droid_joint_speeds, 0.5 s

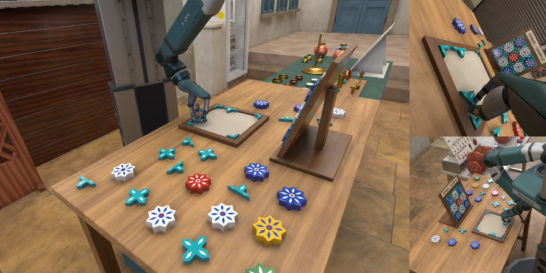R joints -24 101 126 -87 -23, 257 86 24, 18 -18 -97, 74 67 2, 0, tips 15 36 124, 17 56 125, 6 44 70. Torso joints 935. Base. Camera 954 -259 392, -77 41 -49, 48 87 -4

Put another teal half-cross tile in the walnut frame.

[0.00, 0.00, 0.00, 0.00, 0.00, 0.95, -0.001, -0.015, 0.002, -0.001, 0.015, 0.003, 0.000, 0.000, 0.000, 0.000, 0.000, 0.000, 0.000]
